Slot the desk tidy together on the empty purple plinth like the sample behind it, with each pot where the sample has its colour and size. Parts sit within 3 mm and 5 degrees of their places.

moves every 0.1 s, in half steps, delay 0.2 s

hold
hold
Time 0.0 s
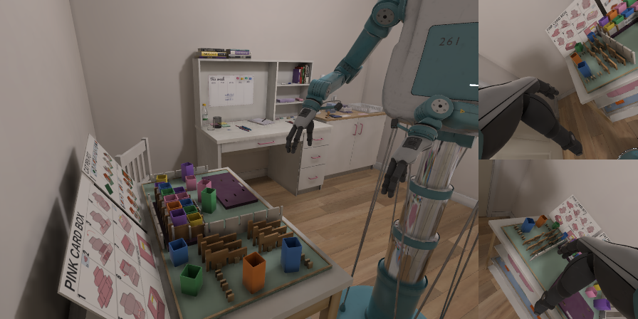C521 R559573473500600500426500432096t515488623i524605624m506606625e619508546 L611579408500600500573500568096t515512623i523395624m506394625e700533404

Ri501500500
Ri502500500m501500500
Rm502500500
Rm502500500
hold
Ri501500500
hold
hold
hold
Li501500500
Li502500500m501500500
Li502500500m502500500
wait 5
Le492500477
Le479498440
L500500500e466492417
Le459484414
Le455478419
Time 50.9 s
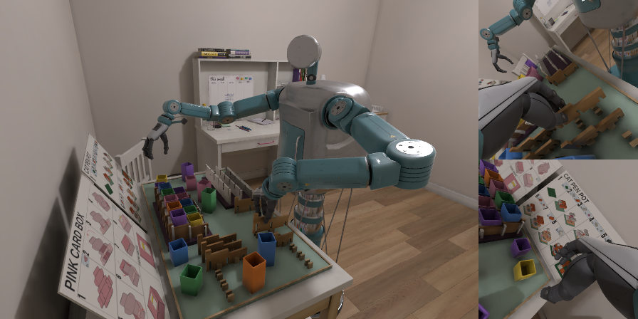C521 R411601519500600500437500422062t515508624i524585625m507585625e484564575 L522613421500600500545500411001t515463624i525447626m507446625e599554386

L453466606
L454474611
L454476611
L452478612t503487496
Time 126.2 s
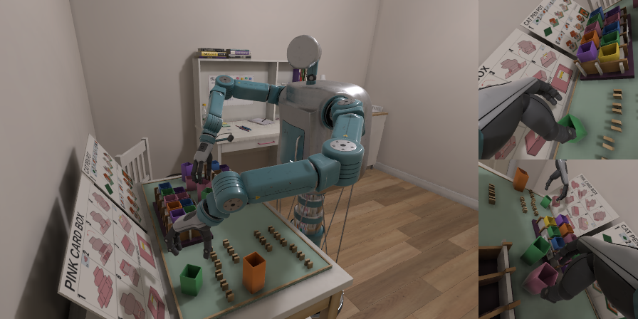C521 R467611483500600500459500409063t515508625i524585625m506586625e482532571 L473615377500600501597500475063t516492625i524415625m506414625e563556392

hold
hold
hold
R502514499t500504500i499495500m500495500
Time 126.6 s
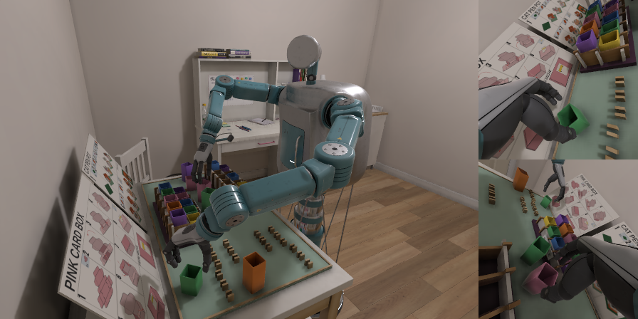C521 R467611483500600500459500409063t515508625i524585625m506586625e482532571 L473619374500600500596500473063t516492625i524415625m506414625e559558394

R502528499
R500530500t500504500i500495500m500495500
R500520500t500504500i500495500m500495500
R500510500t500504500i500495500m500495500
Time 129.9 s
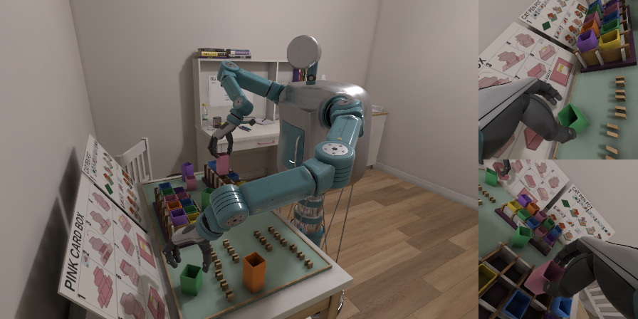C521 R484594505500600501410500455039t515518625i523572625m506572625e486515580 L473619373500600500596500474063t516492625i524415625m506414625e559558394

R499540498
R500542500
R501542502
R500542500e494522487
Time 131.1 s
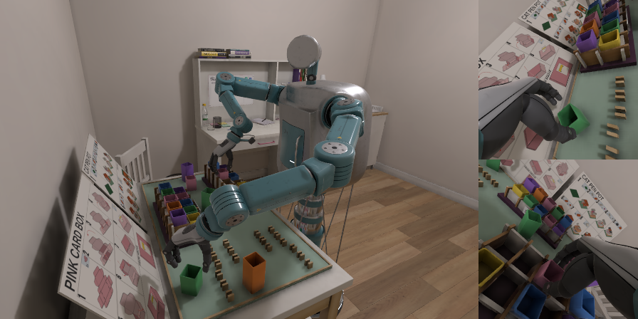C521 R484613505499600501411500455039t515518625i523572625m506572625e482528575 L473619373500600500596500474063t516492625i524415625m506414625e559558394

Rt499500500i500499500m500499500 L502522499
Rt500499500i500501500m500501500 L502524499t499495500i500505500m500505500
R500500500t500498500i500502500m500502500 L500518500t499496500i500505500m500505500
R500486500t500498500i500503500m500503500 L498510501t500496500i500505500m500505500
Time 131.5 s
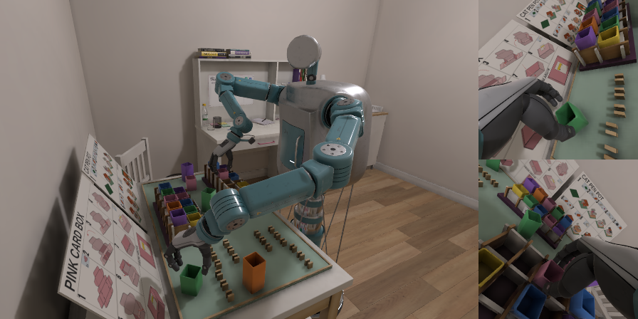C521 R483613505499600501410500455041t515516625i524572625m506573626e482528575 L473622373500600500596500474054t516488625i524419625m506419625e559559394

R497470502t500497500i500503500m500503500 Lt500496500i500505500m500505500
R481454511500496500500t500493500i500509500m500509500 Lt500496500i500505500m500505500
R458448523500490500500t500493500i500510500m500510500 Lt500496500i500505500m500505500
R425464543499484498500e517472583 Lt500496500i500506500m500505500
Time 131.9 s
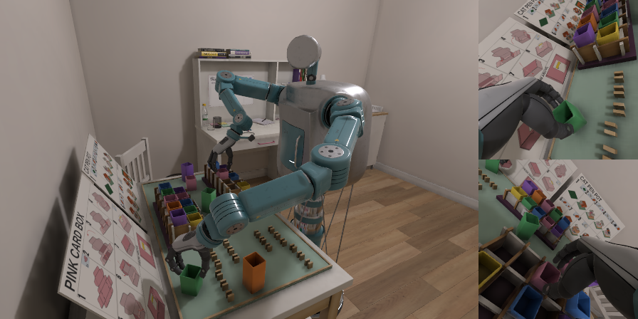C521 R483609506499600502411500455047t515514625i524576625m506576626e483527576 L473623373500600500596500474044t515484625i524425626m506425625e558560395

R396486557499478498500e520490598 Lt500498500i500501500m500501500
R383502566499476498500e517520594 Lt500493499i500502499m500501499
R381512567500476500500e515542584 L502498499t501490498m500502499
R386518564498476501500e511546560 L502478499t501491498i499503499
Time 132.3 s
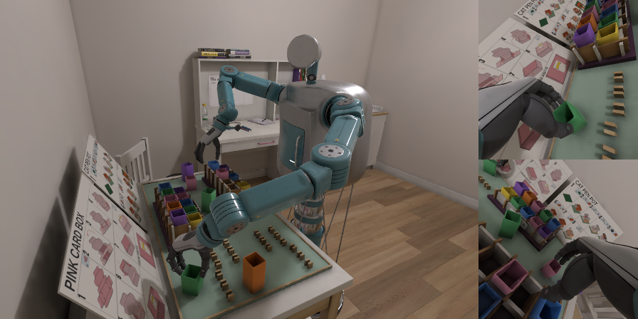C521 R466603515500600501417501444062t515508625i524585625m506585626e486521592 L473623373500600500596500474041t515483625i524427626m506427626e558560395

R399524558498478501500e507544539 L501454502t501491499i499506499m500505499
R429530541499484503500 L500422507500504500500t500492499
R460532522501490502500 L504406521500512500500
R484520508 L513422559500532500500
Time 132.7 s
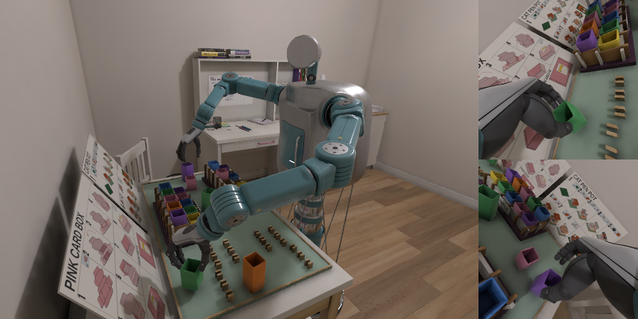C521 R443607528501600500427500432063t515508625i524585625m506585626e488530606 L473617374500600500596500473039t515482624i524427625m506427625e559558394

R495508503 L520454595500552500500
L524476614502562499500e511492495
L526486618502564499500e502494499
L527490619502566499500e492498503
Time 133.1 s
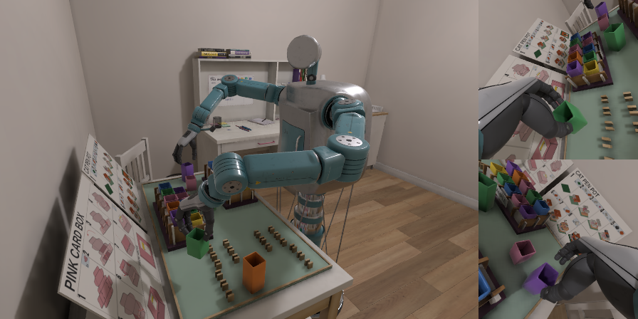C521 R440611530500600500429500430063t515508625i524585625m506585626e488533606 L476603388499600499586500448039t515482624i524428625m506427625e564552390

L527492619502566499500
L525492620502566499500
L524492619502566499500
L524494619502564499500
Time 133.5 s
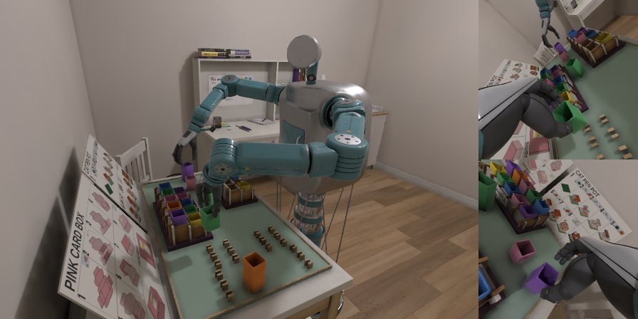C521 R440611530500600500429500430063t515508625i524585625m506585626e488533606 L482601412500600499553500415039t515482624i524428625m506427625e563552391

L525494620502564499500e453502524
L527494619502564499500e450502529
L526494618500564500500e442502536
L525494616500564500500e436504545
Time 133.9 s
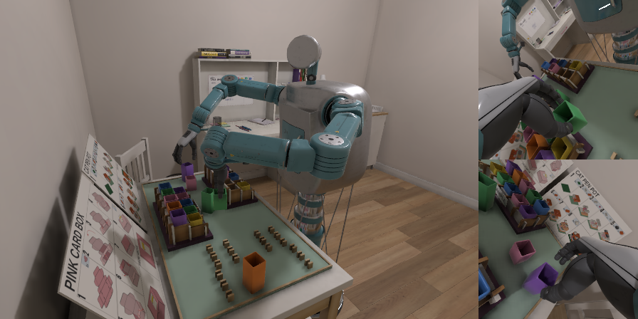C521 R440611530500600500429500430063t515508625i524585625m506585626e488533606 L487599437500600500509500400039t515482624i524428625m506427625e555553395

L525494616502564499500e432504553
L525496616502564499500e430506564
L526498618500564500500e429504574
L526500618500564500500e430502583
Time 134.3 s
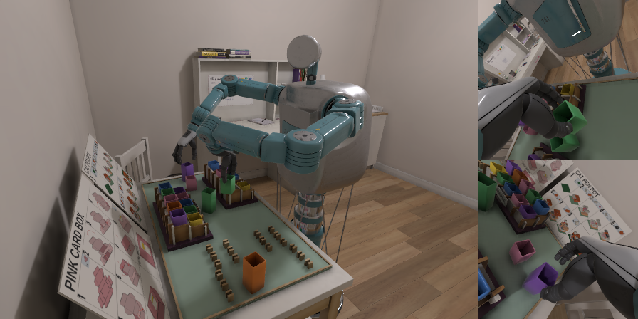C521 R440611530500600500429500430063t515508625i524585625m506585626e488533606 L493598462500600500463500407039t515482624i524428625m506427625e542554404

L525504616500562500500e433502593
L524510611502560499500e440506601
L522518601502556499500e451508600
L516530571500538500500
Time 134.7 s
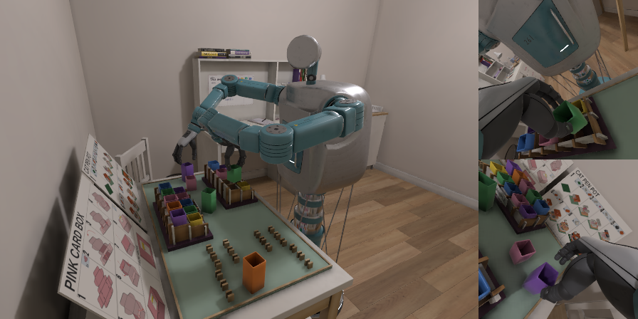C521 R440611530500600500429500430063t515508625i524585625m506585626e488533606 L498598486500600500425500434039t515482624i524428625m506427625e528554421

L508534538501520502500
L504524514
L501508504500502500500
hold
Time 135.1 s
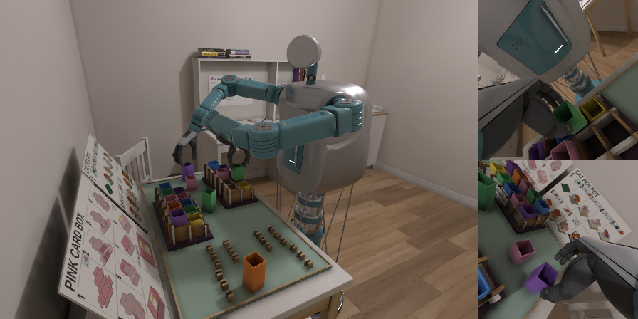C521 R440611530500600500429500430063t515508625i524585625m506585626e488533606 L501604499500600500411500455039t515482624i524428625m506427625e521557437

L500500500500500500500
hold
hold
L500500500504500499500
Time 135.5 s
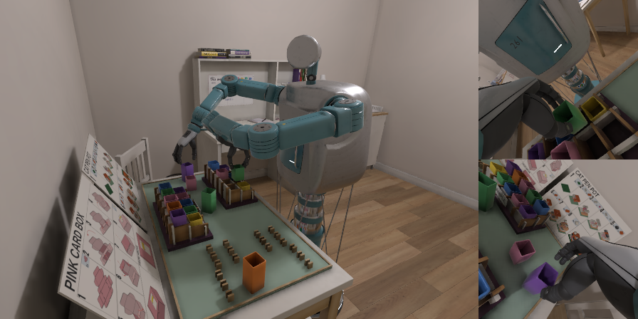C521 R440611530500600500429500430063t515508625i524585625m506585626e488533606 L501605500500600500411500455039t515482624i524428625m506427625e521557437

L500506500
L500516500
L500526500
L500534500
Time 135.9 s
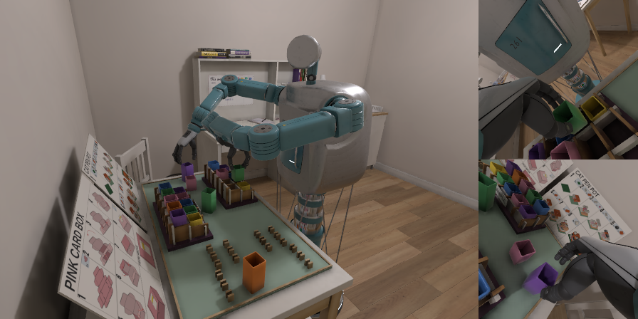C521 R440611530500600500429500430063t515508625i524585625m506585626e488533606 L501606500500600502411501455039t515482624i524428625m506427625e521558437

L500540500
L500542500
L500536500
L500530500
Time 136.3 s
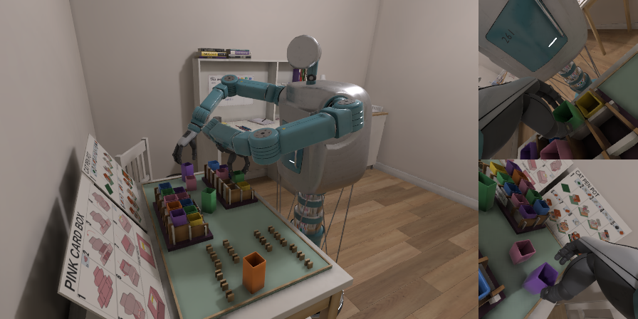C521 R440611530500600500429500430063t515508625i524585625m506585626e488533606 L501613500500600502411501455039t515482624i524428625m506427625e522562437

L500520500
L500510500
hold
hold
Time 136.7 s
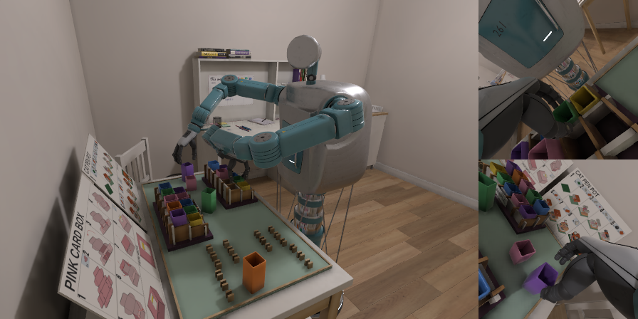C521 R440611530500600500429500430063t515508625i524585625m506585626e488533606 L501619500500600502411501455039t515482624i524428625m506427625e523565438

R502514499t500502500i500497500m500497500 Lt501493499i500503500m500504499
R501528497t500504500i500495500m500495500 L500498500t500498500i500501500m500501500
R499530498t500504500i500495500m500495500 Lt500501500i500499500m500499500
R500520500t500504500i500495500m500495500 L500496500t500501500i500499500m500499500
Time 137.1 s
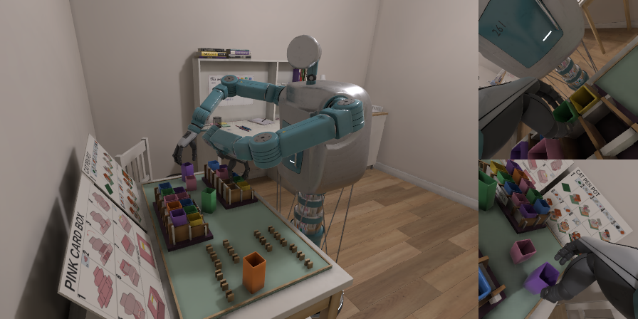C521 R440613530500600500429500430060t515508625i524584625m506584626e488533605 L501619500500600502411501455040t515482624i524427625m506427625e523565438

R500510500t500504500i500495500m500495500 L500484500t500502500i500498500m500498500e498486497
R500504500t500504500i500495500m500494500 L497470499500498500500t500502500i500498500m500497500e496480493
Rt500504500i500495500m500494500 L484462494500486500500t500505500i500494500m500493500e497478488
Rt500504500i500495500m500494500 L468460488500470500500t500509500i500490500m500490500
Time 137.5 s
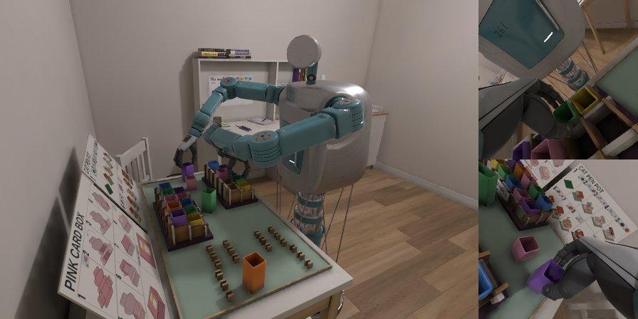C521 R440617530500600500429500430049t515513625i524577625m506577626e487536605 L501616500500600502411501455044t515484624i524425626m506425626e522564438

Rt500504500i500495500m500494500 L452464482500454500500t500507500i500491500
Rt500500499i500495500m500499500 L441472477500446500500
Rt500503499i500499500m500498499 L436480476500442500500t500501500
Rt500508499i500499499m500497498 L436486476500440500500m500499500
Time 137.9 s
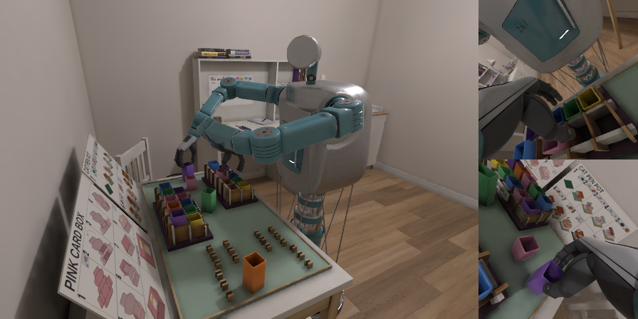C521 R440617530500600500429500430041t515516625i524572626m506571626e487536605 L494609497500600502425501434061t515492625i524416626m506416626e522560435

Rt500511499i500498499m500496498 L436488476500440500500e505488479
R500496500t500509499m500496499 L434490474500440500500e507486478
R500478500i499496499m500495499 L436492476498440501500e507488481
R502454499t501508499 L436494476498440501500e506492484
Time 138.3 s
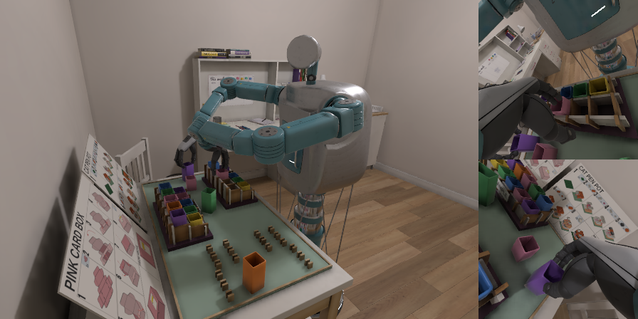C521 R440617530500600500429500430040t515517624i524572625m506571625e487536605 L480606492500600501459501409063t515493624i524415626m506414626e524558430

R507420493500502500500 L436492476500440500500e506492487
R520398484500504500500 L437494475500442500500e503490491
R549404458499508498500 L437494475501442502500
R576426434499512498500e500452471 L436494476499440503500
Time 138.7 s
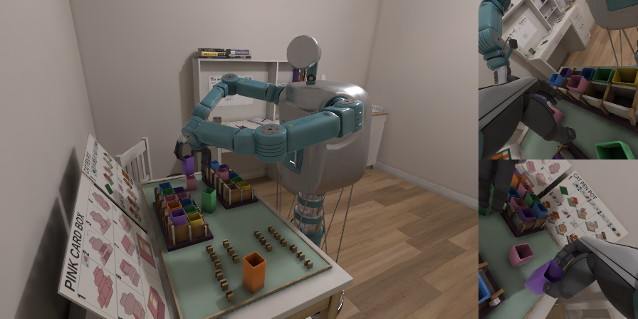C521 R441604529500600500428500430039t516517624i523572625m506571625e488531606 L466604487500600501502501400063t515493624i524415626m506414626e525556427

R594450420500514500500e492458448 L436496476498440501500
R599466414500516500500e488462431 L436496476500440500500
R602478412500516500500e485470416 L436494476500440500500
R602484412500516500500e488472402 L436494476500442500500
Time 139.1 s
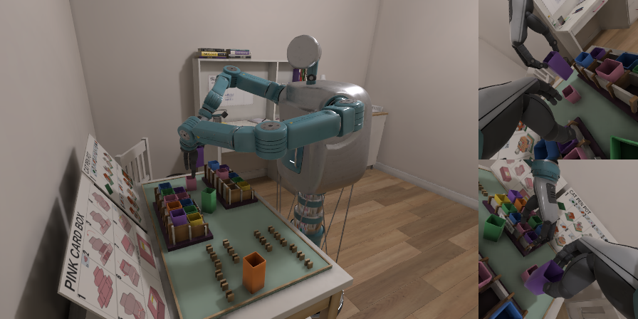C521 R457590515500600500422500437039t516517624i523572625m506571625e489521602 L453603481500600500544500410063t515493624i524415626m506414626e525553427

R604490411499518498500e492478387 L436494476500442500500
R604496411499518498500e500482375 L437496477498440501500
R600508416499516498500e508492372 L439496478498444501500
R589518424500514500500e515500379 L445496479498450501500
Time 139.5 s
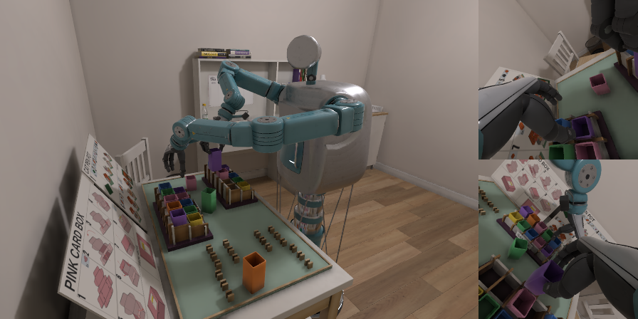C521 R479587496500600500415500447039t516517624i523572625m506571625e486515581 L439602476501600500578500437063t515493624i524415626m506414626e522550430

R561528447500510500500 L458496485500460500500
R533536473 L472498490500472500500
R510524493 L485498496498486501500
R502510499499500498500
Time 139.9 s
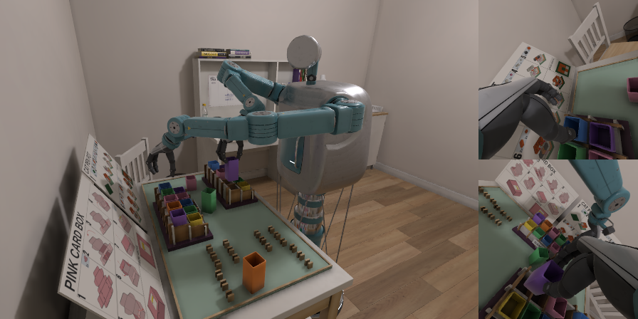C521 R495592483500600500411500455039t516517624i523571625m506571625e489515557 L429601472501600500594500466063t515493624i524415626m506414626e519547439

hold
hold
hold
R499502498501498502500
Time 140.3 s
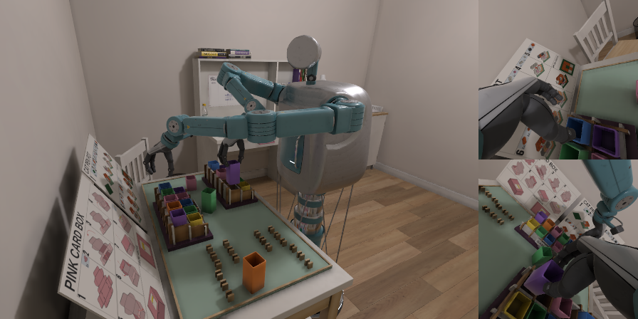C521 R496594482500600500411500455039t516517624i523571625m506571625e488517555 L428601472500600500595500470063t515493624i524415626m506414626e518547441

R498506497502496503500
R499514498
R500522500
R500532500t499509499i500497500
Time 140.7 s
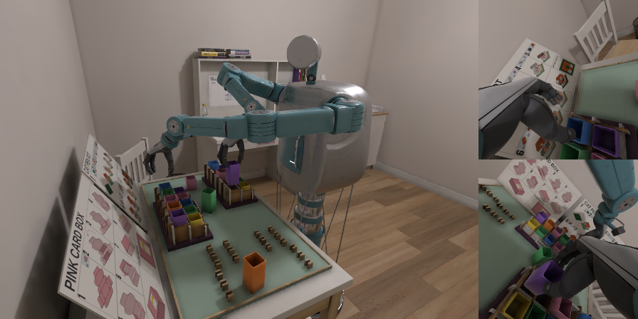C521 R495595482499600501412499453039t516517624i523571625m506571625e489517554 L428601472500600500595500470063t515493624i524415626m506414626e518547441

R500538500
R500542500
R500542500e498524487
R500542500
